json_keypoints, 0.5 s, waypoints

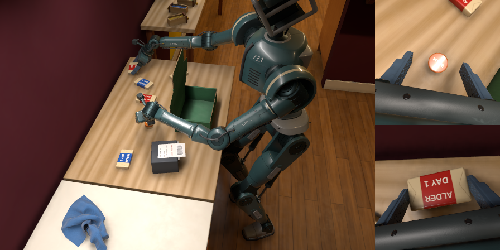R 591 -588 20, 63 -11 -77, -17 -99 1, 98. L 564 -86 69, 9 -64 -77, -99 -15 1, 82. Base. Camera 576 1093 1147, -12 -71 -70, -98 19 -2
{"right": {"points": [515.4, -574.4, 111.6, 601.3, -529.9, 19.3, 581.3, -645.9, 19.9]}, "left": {"points": [552.9, -9.2, 160.7, 513.1, -93.1, 69.2, 614.0, -78.2, 68.4]}, "base": [0.0, 0.0, 0.000]}

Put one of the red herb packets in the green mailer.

{"right": {"points": [447.2, -581.1, 171.3, 510.4, -509.1, 78.7, 534.9, -622.5, 79.8]}, "left": {"points": [552.9, -9.1, 160.9, 513.1, -93.1, 69.4, 614.0, -78.1, 68.6]}, "base": [-0.1, 0.1, 0.000]}
